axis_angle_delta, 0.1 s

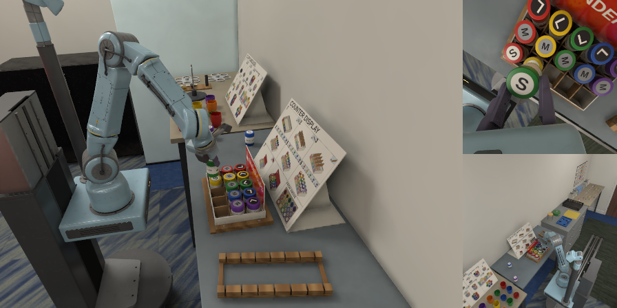R 458 -131 150, 29 30 -91, 72 -70 0, 41. Base. Camera 388 -971 694, 12 84 -52, 98 -17 -4

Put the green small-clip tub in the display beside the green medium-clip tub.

position: 0.4 -3.6 -1.1; rotation: -0.67 -0.57 -0.47 0.2; gripper: 3.2
